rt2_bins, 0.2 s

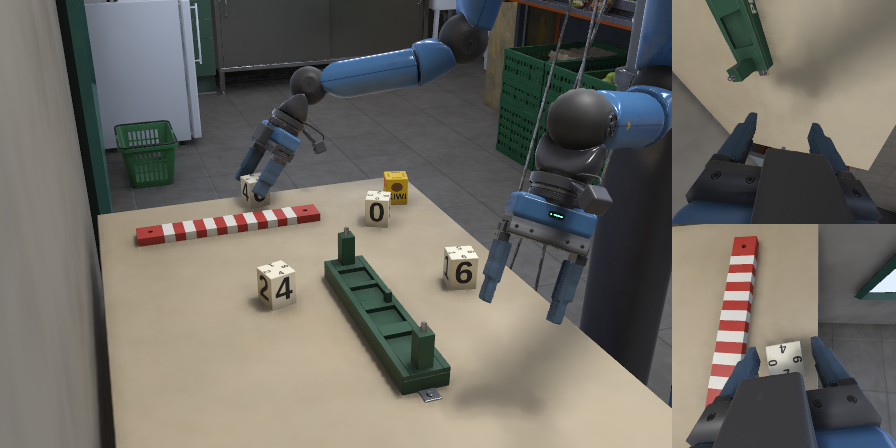R 605 -269 47, 59 13 -80, 21 -98 0, 74. L 430 432 134, 41 26 -88, -87 41 -28, 74. Base. Camera 868 1059 579, -28 -86 -42, -95 32 -1

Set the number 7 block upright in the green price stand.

0 128 128 121 128 128 128 163 128 128 128 128 128 128 54 128 128 128
